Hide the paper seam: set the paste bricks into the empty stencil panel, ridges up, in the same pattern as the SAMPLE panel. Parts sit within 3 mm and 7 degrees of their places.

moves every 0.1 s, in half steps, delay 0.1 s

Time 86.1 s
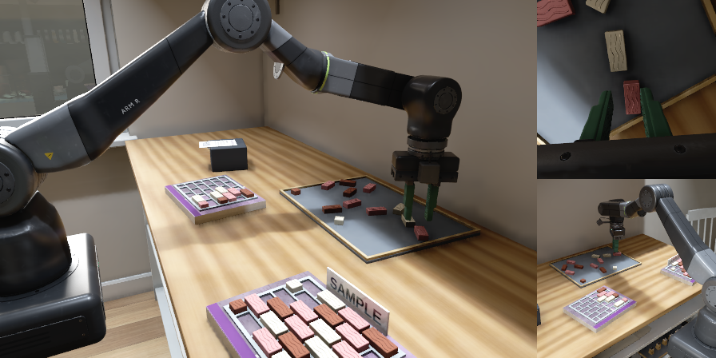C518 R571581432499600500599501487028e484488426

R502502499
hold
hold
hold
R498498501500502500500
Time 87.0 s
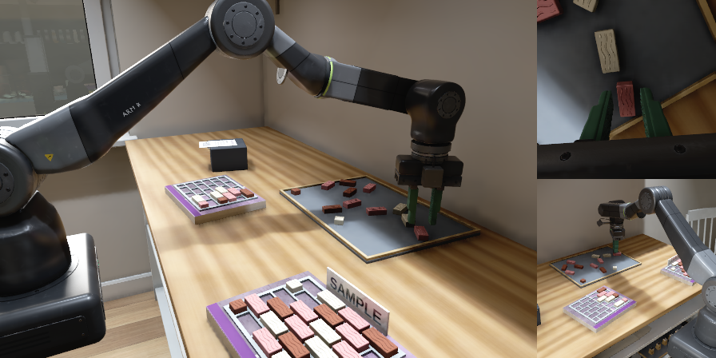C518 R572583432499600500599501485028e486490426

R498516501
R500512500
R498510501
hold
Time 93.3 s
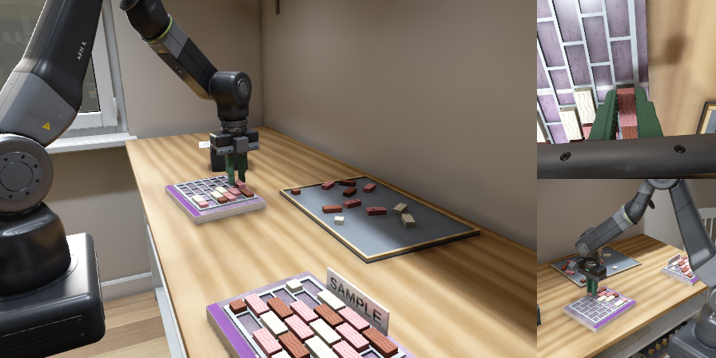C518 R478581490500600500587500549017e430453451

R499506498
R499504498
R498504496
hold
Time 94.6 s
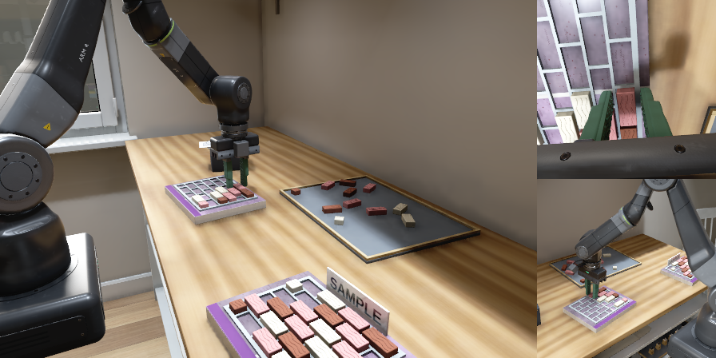C518 R478583490500600500587500549028e431454452

R501478497
R516468502500496500500
R535464504500490500500
R560472513500482500500
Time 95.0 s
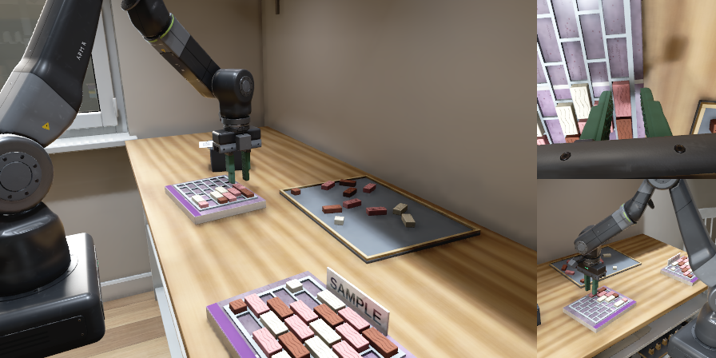C518 R480578490500600500586500551028e430452451

R582482516500478500500
R596492519500476500500
R603496520502474499500
R606496521502474499500
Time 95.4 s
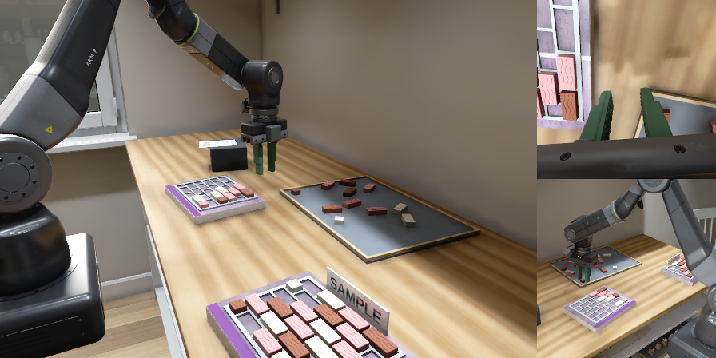C518 R499575494500600500576501565028e438457452

R606496521500476500500
R606498521499476498500
R606502521501476497500
R603508520502476499500
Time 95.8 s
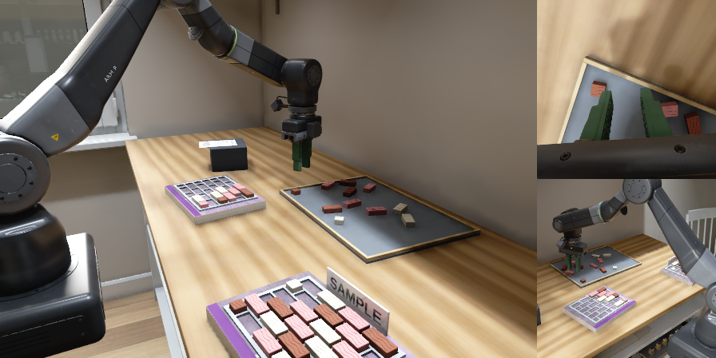C518 R522575499500600500563501578028e452469457

R600516519502476499500
R589522518500476500500
R572522514499480498500
R547518508501486497500
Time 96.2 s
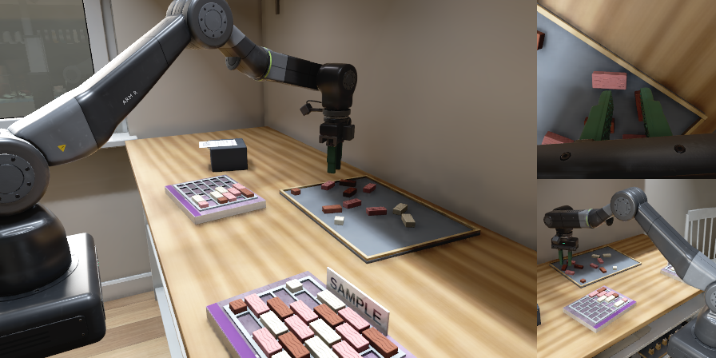C518 R543579504499600499547501588028e465487461

R524512505
R507506501502498499500
R500502500
hold
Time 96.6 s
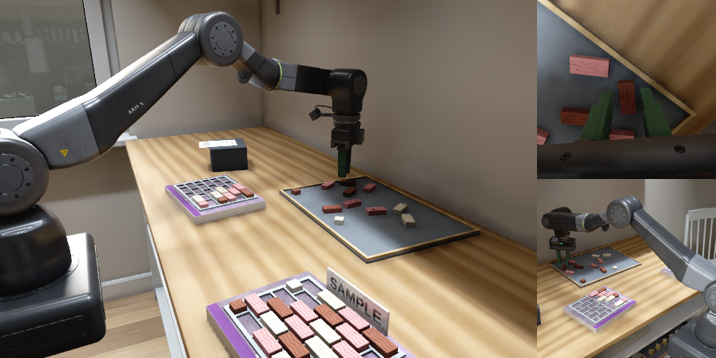C518 R548581505500600500543500590028e470495463

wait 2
R497506499
R497512499500498500500
R499516498
R499516498
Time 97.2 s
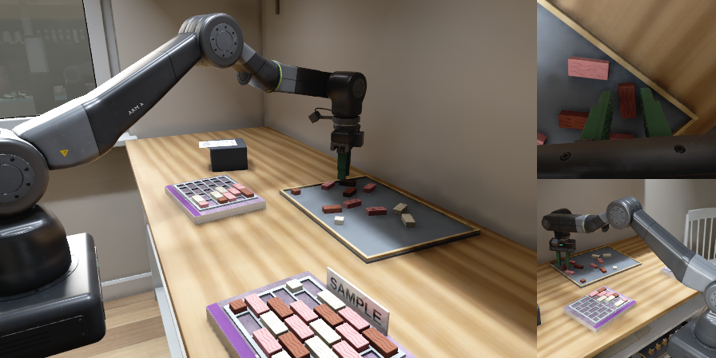C518 R548583505500600500542500591028e470496463

R499512498
R499508498
hold
hold
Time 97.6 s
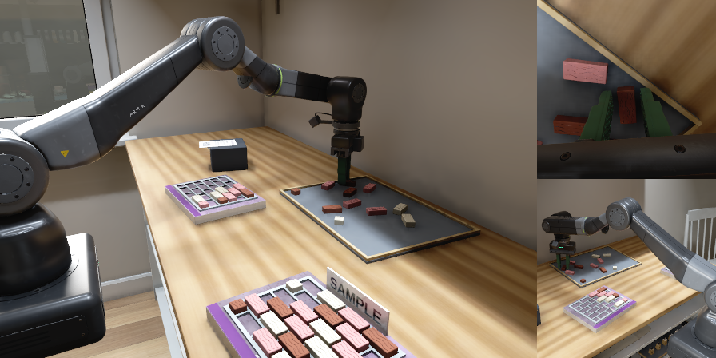C518 R548586505500600500542500591028e470497463

R497498499500500500472
hold
hold
hold
hold
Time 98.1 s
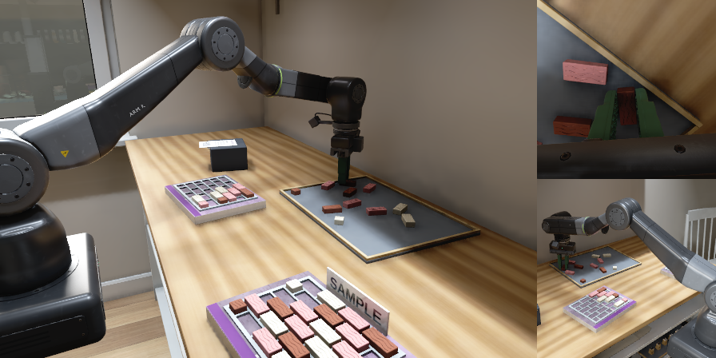C518 R548586505500600500542500591017e470497463

hold
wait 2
R499484498
R497466497
R484450494500504500500
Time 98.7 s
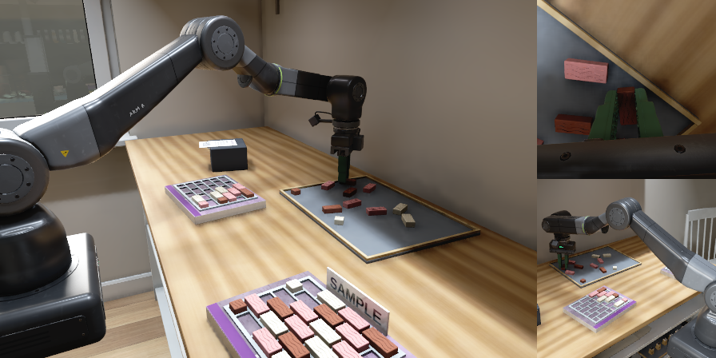C518 R548584505500600500542500591017e470497463

R469446490500508500500
R444458483500512500500
R422474477500516500500
R406486471500518500500
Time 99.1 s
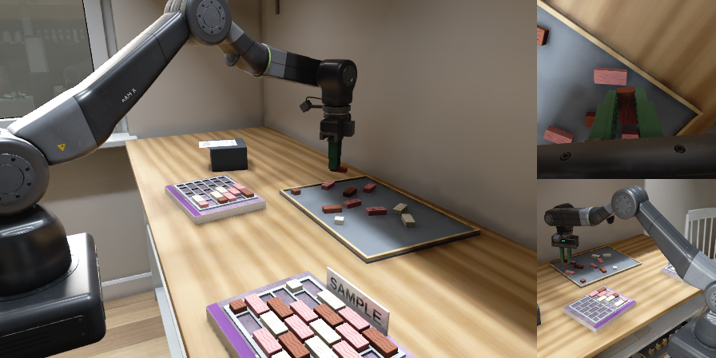C518 R539575502500600500549500587017e465485460

R399494468500520500500
R394498468500520500500
R394498468498518501500
R394496468499518503500
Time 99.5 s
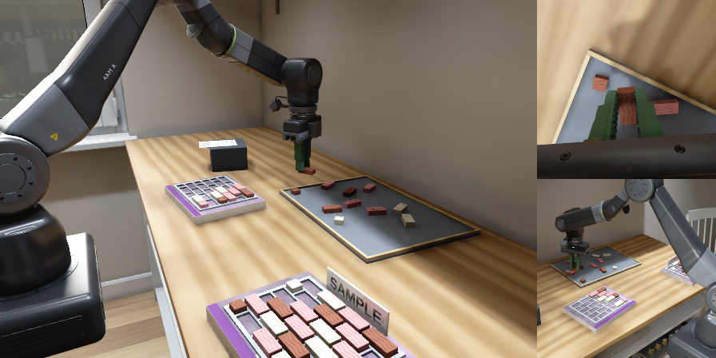C518 R517574496501600500561499579017e451467455

R397496469501520502500
R396496467500520500500
R394498468498520501500
R394498468498520501500
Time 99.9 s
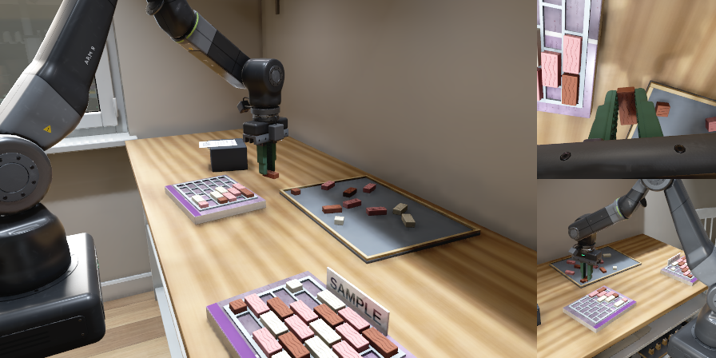C518 R494574489501600500572500569017e438455450

R397500469501518502500
R397504469501518502500
R399510470500520500500
R412514473500518500500
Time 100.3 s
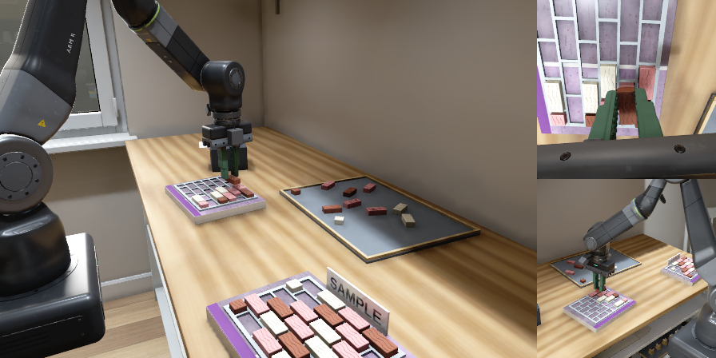C518 R471575483500600500582500558017e425447444

R427514478501514502500
R453510483501510502500
R476508491500506500500
R492504497
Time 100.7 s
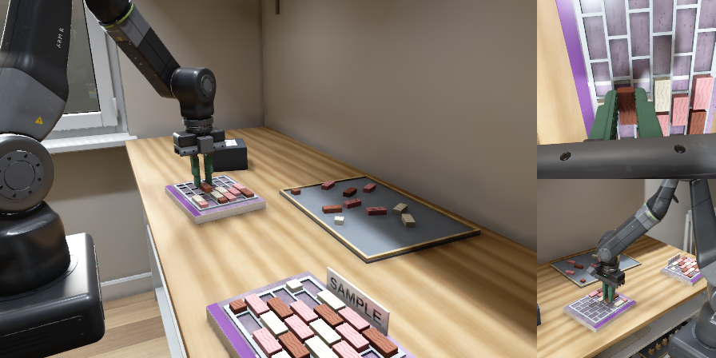C518 R458577479500600500587500550017e418444442

R497500499
hold
hold
R499506498
R499514498
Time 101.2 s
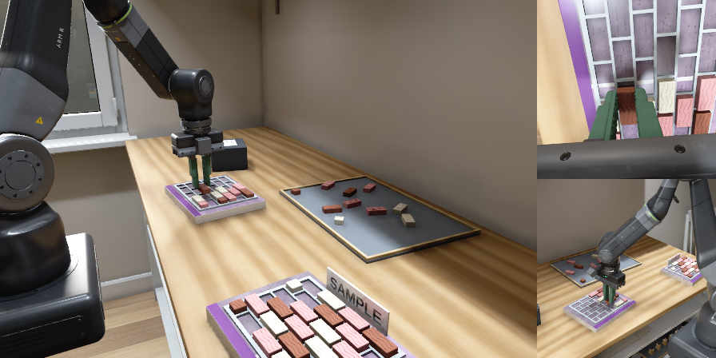C518 R457578479500600500587500549017e417444442

R499514498
R499512498
R499508498
R499506498
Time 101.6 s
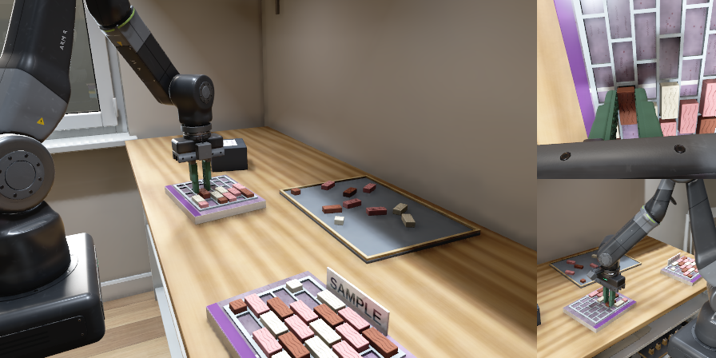C518 R457581479500600500587500549017e419445444

R499506498
hold
R499502498
hold
hold
R499502498500500500511
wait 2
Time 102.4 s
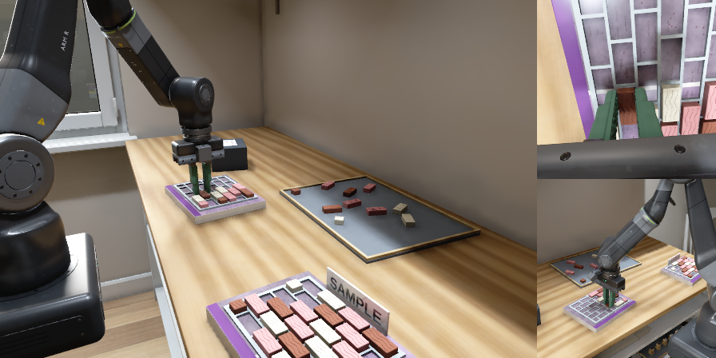C518 R457582479500600500587500549017e419446445

hold
hold
hold
R500492500
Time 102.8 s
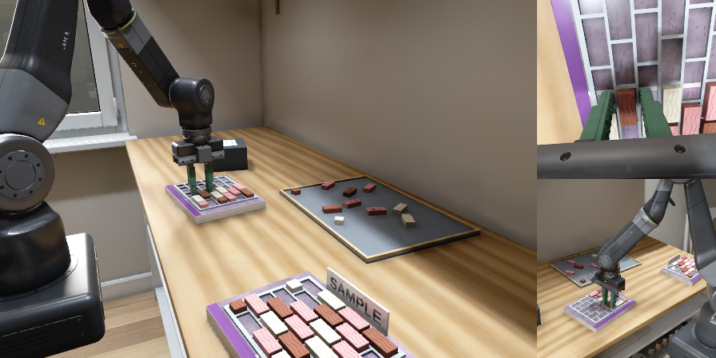C518 R457583479500600500587500549028e419446446

R500484500
R508474499500504500500
R524466500500512500500
R549470502500520500500
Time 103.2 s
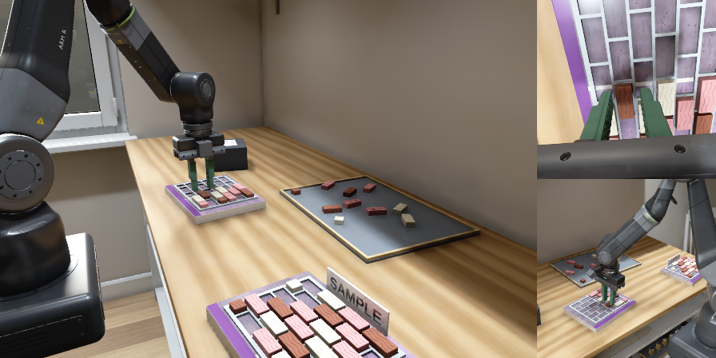C518 R459578479500600500588500547028e418445444

R573480507500528500500
R591490508500534500500
R601496510500536500500
R604498509500536500500
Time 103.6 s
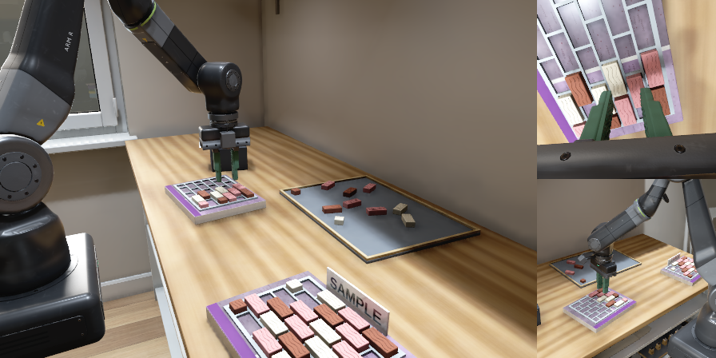C518 R475575481500600500596500526028e425446443

R605498510500536500500
R605498510500536500500
R605498510499536498500
R604498509499536498500
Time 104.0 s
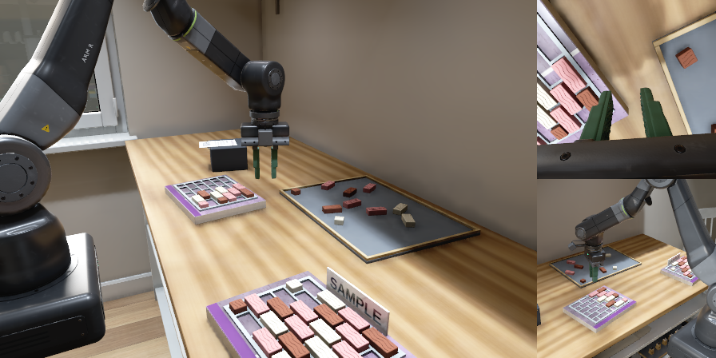C518 R499575483499600500600501499028e438454447

R603498509502536499500
R605498510502536499500
R605500510499536498500
R603506509499534498500
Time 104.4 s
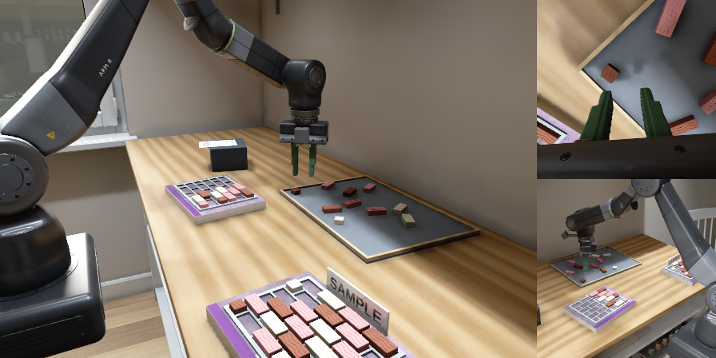C518 R522574486499600500596501472028e451464450

R603514509500534500500
R595520508502534499500
R580526508501532497500
R557522505499526498500
